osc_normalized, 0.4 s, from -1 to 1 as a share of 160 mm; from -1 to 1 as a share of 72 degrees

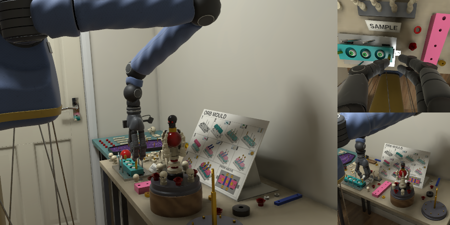R 466 -22 106, -1 0 -100, 1 -100 0, 20, tips 0 -22 176, 15 21 178, -15 20 178. Base. Camera 50 -1443 505, 37 92 -15, 92 -38 -5

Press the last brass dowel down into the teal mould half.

[0.004, -0.001, -0.042, 0.000, 0.000, 0.000, 0.74, 0.000, 0.000, 0.000, 0.000, 0.000, 0.000, 0.000, 0.000, 0.000, 0.000, 0.000, 0.000]
